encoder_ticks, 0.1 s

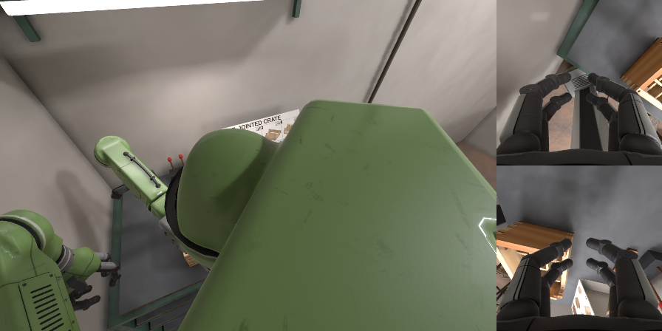R joints 28 -4 82 29 98 163 120, 432 -423 154, -23 -1 -97, 69 -71 -15, 21, tips 18 -19 147, 18 18 146, -18 19 146, -18 -19 146. L joints -45 6 87 22 117 152 -133, 419 -141 228, 0 0 -100, -42 -91 0, 24, tips 18 20 147, 18 -20 146, -18 -20 147, -18 20 146. Torso joints 806. Base. Head -80 46. Camera 47 -82 773, 12 -68 -72, -99 -17 0
2372,2004,2982,2375,3168,3908,3410,21,18,-19,147,18,18,146,-18,19,146,-18,-19,146,1535,2112,3037,2296,3375,3772,532,24,18,20,147,18,-20,146,-18,-20,147,-18,20,146,806,0,0,2048,1136,2573

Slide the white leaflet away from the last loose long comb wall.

2417,2158,2877,2277,3138,3875,3373,22,18,-19,147,18,19,146,-18,19,147,-18,-19,147,1535,2111,3038,2295,3375,3773,531,24,18,20,147,18,-19,146,-18,-20,147,-18,20,147,806,0,0,2048,1137,2573
